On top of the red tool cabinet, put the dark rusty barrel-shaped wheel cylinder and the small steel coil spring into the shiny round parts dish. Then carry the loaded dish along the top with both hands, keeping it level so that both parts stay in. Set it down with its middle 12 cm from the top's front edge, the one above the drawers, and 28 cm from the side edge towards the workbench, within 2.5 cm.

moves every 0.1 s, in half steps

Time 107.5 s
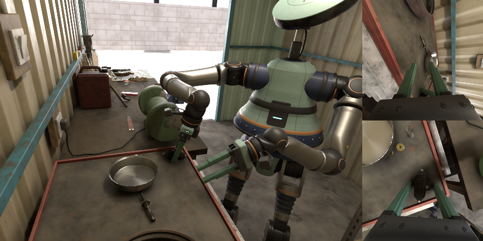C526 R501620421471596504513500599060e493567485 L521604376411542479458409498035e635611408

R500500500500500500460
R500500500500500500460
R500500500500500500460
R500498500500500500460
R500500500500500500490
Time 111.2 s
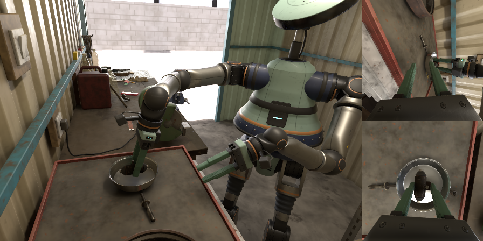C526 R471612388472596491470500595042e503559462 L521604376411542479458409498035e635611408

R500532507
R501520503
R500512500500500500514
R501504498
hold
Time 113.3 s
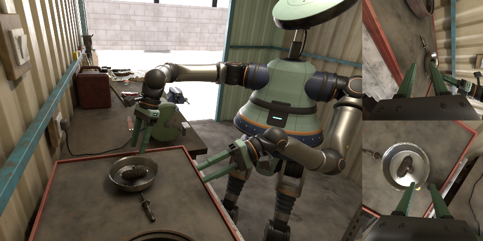C526 R469604408477595477429500571040e491559490 L521604376411542479458409498035e635611408

R494504546499466502500
R494504543499470502500
R494504539500474500500
R497502527500482500500
R498502515500488500500
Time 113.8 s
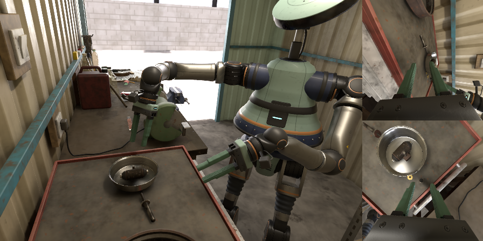C526 R468605418482594471415500553040e490560504 L521604376411542479458409498035e635611408

R500502507
hold
R500500500
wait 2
R499504497
R499512494
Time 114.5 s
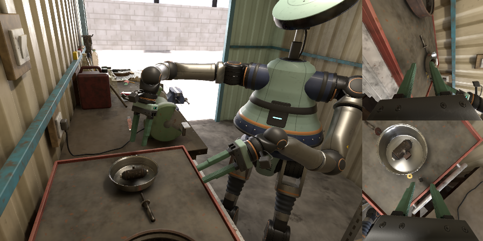C526 R468605419482594471414500551040e490560505 L521604376411542479458409498035e635611408

R498526489
R498534485
R498538485
R498542489
R495536492
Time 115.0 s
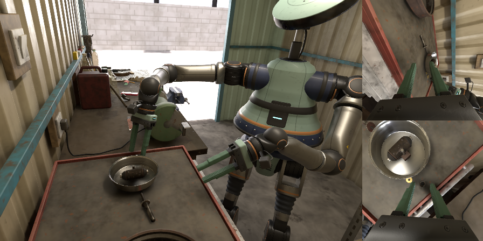C526 R467615415483594471414500551040e490563502 L521604376411542479458409498035e635611408

R496528495
R499516497
R501508498
hold
hold
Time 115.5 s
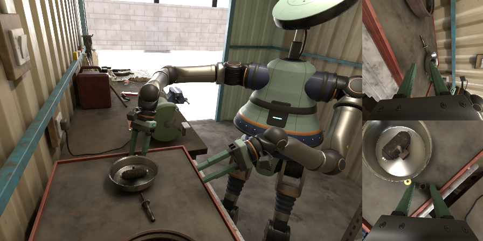C526 R467619414482594471414500551040e490564501 L521604376411542479458409498035e635611408

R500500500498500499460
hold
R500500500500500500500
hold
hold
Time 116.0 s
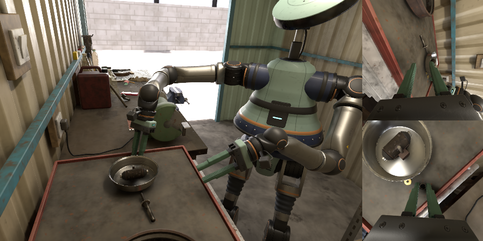C526 R467619414483594471414500551017e490564502 L521604376411542479458409498035e635611408

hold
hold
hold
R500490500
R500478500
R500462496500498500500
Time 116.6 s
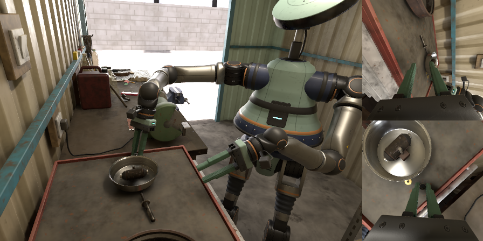C526 R467617414483594471414500551016e490563502 L521604376411542479458409498035e635611408

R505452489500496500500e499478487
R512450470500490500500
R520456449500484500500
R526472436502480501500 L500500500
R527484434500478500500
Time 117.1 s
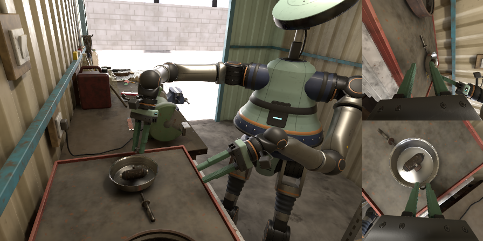C526 R470606406486594469410500543017e491559492 L521604376411542479458409498035e635611408

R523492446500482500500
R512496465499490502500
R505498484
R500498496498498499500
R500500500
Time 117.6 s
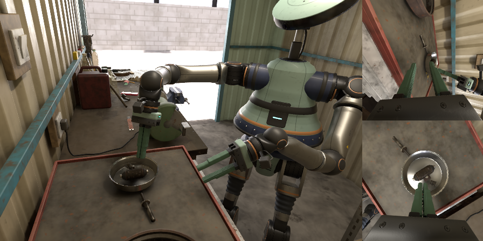C526 R474604396489594468405500532001e492559484 L521604376411542479458409498035e635611408

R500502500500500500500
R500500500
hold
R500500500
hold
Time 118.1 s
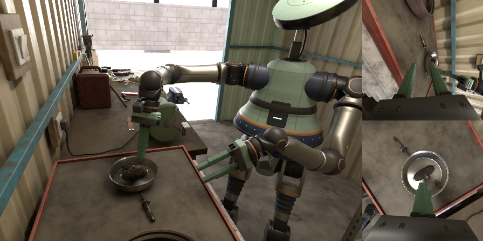C526 R474604396489594468405500532000e492559484 L521604376411542479458409498035e635611408

hold
R496498500498500499530 L492502505
R490496501495500497500 L484506511
R477496502490500494500 L468510520e485488498
R467498503486500489500 L454514528e477484499
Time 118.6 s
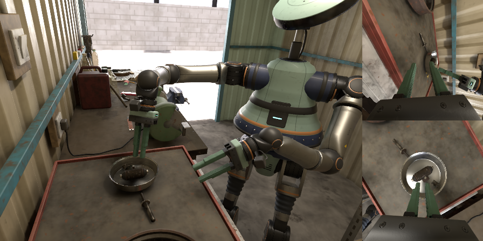C526 R473604396491593465405502532013e492559486 L518605378411542479458409498035e633610408

R456500503481500485500 L443518535e463482510
R447502502476500485500 L436522542e460476508
R445502501475500484500 L440520538e465468499
R445502501476500482500 L450518530e469468497
R450500501477500483500 L464512520e477474499
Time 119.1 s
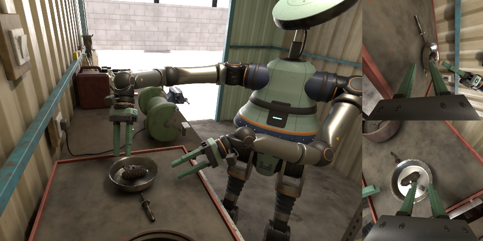C526 R458604396505584445407524529030e491563490 L501610388411542479458409498035e623602409

R457500501480500487500 L478508512e486484500
R471500501485500493500 Le494492498
R484500499492500495500 L499500502
hold
R497500501
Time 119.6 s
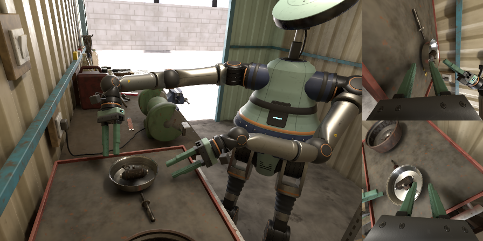C526 R451604397511576436410534525030e492565487 L498611390411542479458409498035e621600409

hold
hold
R502506497 L492500497
R503514492 L483500497e486482496
R507528485 L470502495e477466495
R511536483 L460508492e467454500
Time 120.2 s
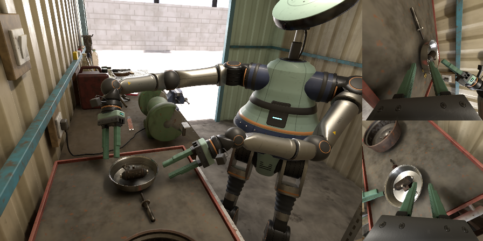C526 R451607395511576436410534525030e492566486 L494611390411542480458409498035e618596409

R511538483 L460510492e464454508
R509532486 L467510493e466458512
R506522490 L477506495e475468510
R504510493 L489502495e488482504
R501504498 L497502498e494492501
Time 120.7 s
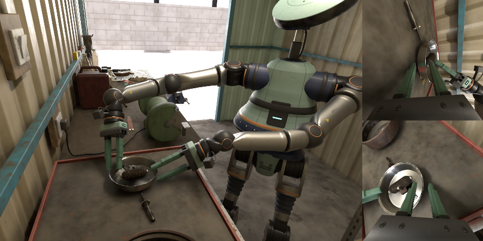C526 R453614392511576436410534526030e493569484 L486614388411542480458409498035e610587411

Le500498500
hold
R500500500500500500470
hold
hold
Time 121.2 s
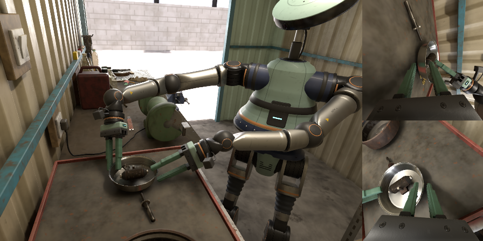C526 R454614392511576436410534525022e493570484 L486614388411542480458409498035e610586411

hold
hold
hold
R500500500
R508500498
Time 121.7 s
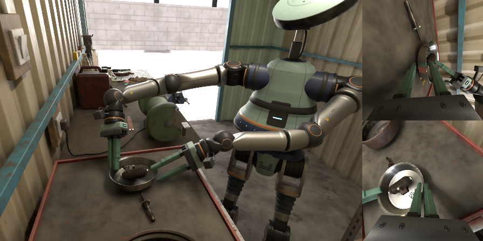C526 R454614392510576436409533526005e493569484 L486614388411542480458409498035e610586411

R514502497
R515502495
R508502498
hold
hold
L500502500498500499497
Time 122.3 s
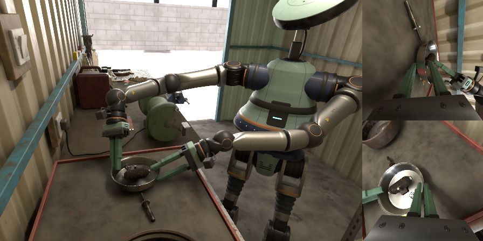C526 R455614391510576436409533526005e493570486 L486614388411542480458409498035e610586411

hold
hold
L499498502501500503497
hold
L500498500500500500497
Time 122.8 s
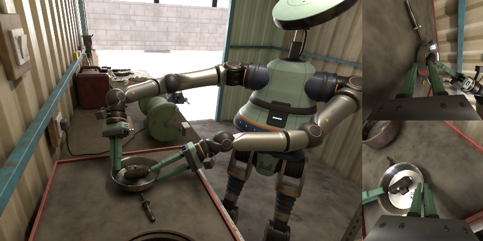C526 R455614391510576436409533526005e493570486 L486614388411541480458409498029e610587411

hold
L498496499500500500497
hold
L499496502499500502497
hold
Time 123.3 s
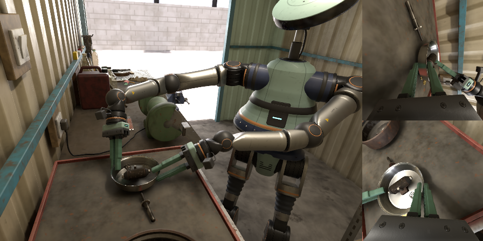C526 R455614391510576436410534526005e493570486 L486614388412542479457410498023e610587411

hold
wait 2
R507500497 L497494501
R507498497 L497492501e499490494
R509492496 L497484501e501486491
R511486498 L496476502e500486493
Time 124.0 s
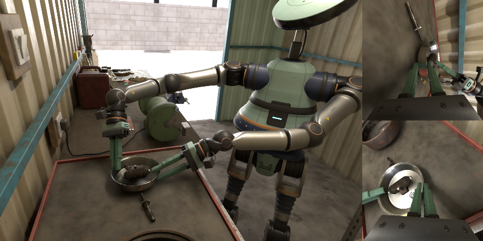C526 R455613391510576436410534526005e493569486 L487614388412543479456410498023e610585410

R511476498 L496466502
R513470494 L497458501
R518468490 L502460497
R524472489 L509466494
R530480483 L515476488
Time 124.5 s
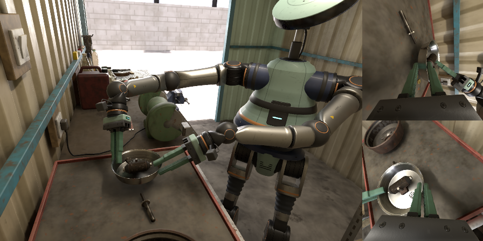C526 R457606390510576436410534527005e492566487 L488606387412543479456410498023e612583406

R536490477 L522486481
R543496470 L529494476
R548498469 L534496472
R553498465 L540496471
R558498461 L545496467501500503500
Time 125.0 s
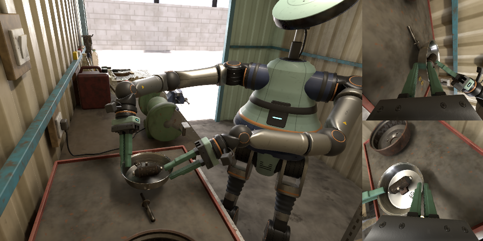C526 R466605383509576436410533527005e493566485 L498605379412543479457410499023e622586398

R559498459 L545496462e546504465
R560498457 L545496462
R563498457 L548496462
R562498459 L546496465
R554504463 L537504471
